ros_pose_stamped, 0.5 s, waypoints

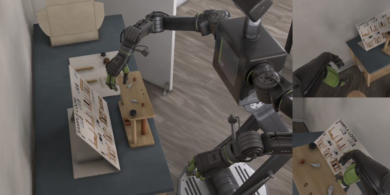R 522 -134 238, -4 3 -100, 91 41 -3, 38, tips 15 20 124, 24 73 126, 7 73 125, -10 40 66, -21 39 59. L 377 425 299, 4 -27 -96, -99 8 -7, 36, tips 15 -21 124, 23 -72 126, 6 -72 126, -10 -40 66, -21 -39 60. Base. Camera 779 1195 1410, -20 -71 -68, -96 28 0
right_pose: {position: {x: 0.5222, y: -0.1340, z: 0.2375}, orientation: {x: -0.542, y: -0.840, z: -0.001, w: 0.026}}
right_gripper: {position: 0.0376}
right_thumb: {thumb_x: 0.0148, thumb_y: 0.0204, thumb_z: 0.1241}
right_index: {index_x: 0.0238, index_y: 0.0730, index_z: 0.1255}
right_middle: {middle_x: 0.0066, middle_y: 0.0730, middle_z: 0.1253}
right_ring: {ring_x: -0.0097, ring_y: 0.0400, ring_z: 0.0657}
right_little: {little_x: -0.0211, little_y: 0.0394, little_z: 0.0594}
left_pose: {position: {x: 0.3771, y: 0.4249, z: 0.2990}, orientation: {x: 0.667, y: -0.732, z: 0.116, w: 0.078}}
left_gripper: {position: 0.0359}
left_thumb: {thumb_x: 0.0150, thumb_y: -0.0211, thumb_z: 0.1245}
left_index: {index_x: 0.0234, index_y: -0.0720, index_z: 0.1258}
left_middle: {middle_x: 0.0060, middle_y: -0.0721, middle_z: 0.1255}
left_ring: {ring_x: -0.0101, ring_y: -0.0404, ring_z: 0.0662}
left_little: {little_x: -0.0215, little_y: -0.0388, little_z: 0.0599}
base: {forward: 0.0000, left: 0.0000, turn_left: 0.000}

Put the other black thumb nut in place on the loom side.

right_pose: {position: {x: 0.5353, y: -0.3239, z: 0.2077}, orientation: {x: -0.667, y: -0.744, z: 0.010, w: 0.041}}
right_gripper: {position: 0.0372}
right_thumb: {thumb_x: 0.0149, thumb_y: 0.0206, thumb_z: 0.1249}
right_index: {index_x: 0.0237, index_y: 0.0730, index_z: 0.1255}
right_middle: {middle_x: 0.0065, middle_y: 0.0728, middle_z: 0.1250}
right_ring: {ring_x: -0.0098, ring_y: 0.0404, ring_z: 0.0657}
right_little: {little_x: -0.0217, little_y: 0.0396, little_z: 0.0595}
left_pose: {position: {x: 0.3772, y: 0.4250, z: 0.2990}, orientation: {x: 0.667, y: -0.732, z: 0.116, w: 0.078}}
left_gripper: {position: 0.0365}
left_thumb: {thumb_x: 0.0152, thumb_y: -0.0208, thumb_z: 0.1245}
left_index: {index_x: 0.0234, index_y: -0.0722, index_z: 0.1259}
left_middle: {middle_x: 0.0068, middle_y: -0.0725, middle_z: 0.1253}
left_little: {little_x: -0.0215, little_y: -0.0388, little_z: 0.0593}
